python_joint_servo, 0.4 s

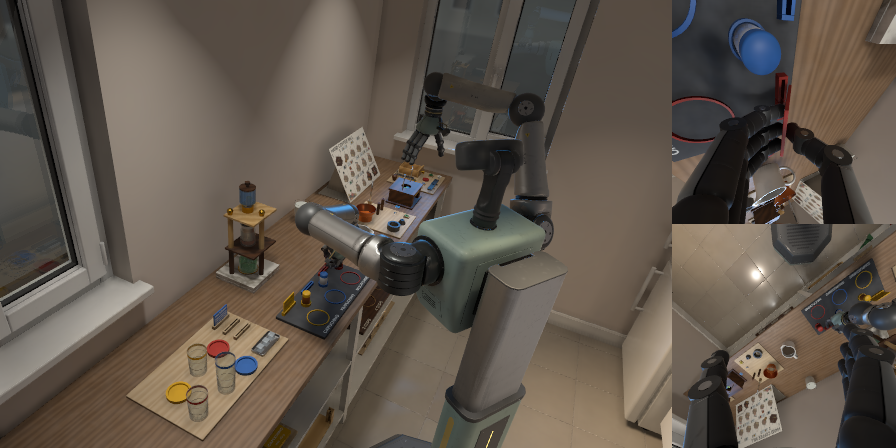R joints 156 11 -143 79 -84 67 39, 525 -195 562, 0 0 -100, 0 100 0, 126, tips 0 -75 145, 23 74 147, 0 74 147, -23 74 147. L joints 87 16 -111 81 -54 -26 2, 674 61 86, 49 -1 -87, 76 50 42, 0, tips 0 9 144, 23 -6 147, 0 -7 146, -23 -7 146. Torso joints 789. Base. Camera -645 906 1198, 72 -47 -52, -50 -86 9
right.servo_j([2.726, 0.190, -2.490, 1.378, -1.464, 1.174, 0.680])
right.gripper.move(0.126)
right.move_thumb(0.000, -0.075, 0.145)
right.move_index(0.023, 0.074, 0.147)
right.move_middle(0.000, 0.074, 0.147)
right.move_ring(-0.023, 0.074, 0.147)
left.servo_j([1.512, 0.283, -1.938, 1.414, -0.937, -0.460, 0.030])
left.gripper.move(0.000)
left.move_thumb(0.000, 0.009, 0.144)
left.move_index(0.023, -0.006, 0.147)
left.move_middle(0.000, -0.007, 0.146)
left.move_ring(-0.023, -0.007, 0.146)
torso.move(0.789)
base.move(0.000, 0.000, 0.000)

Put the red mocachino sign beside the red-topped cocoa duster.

left.servo_j([1.500, 0.277, -1.941, 1.411, -0.929, -0.470, 0.031])
left.move_thumb(0.000, -0.014, 0.131)
left.move_index(0.023, 0.008, 0.140)
left.move_middle(0.000, 0.005, 0.140)
left.move_ring(-0.023, 0.007, 0.140)
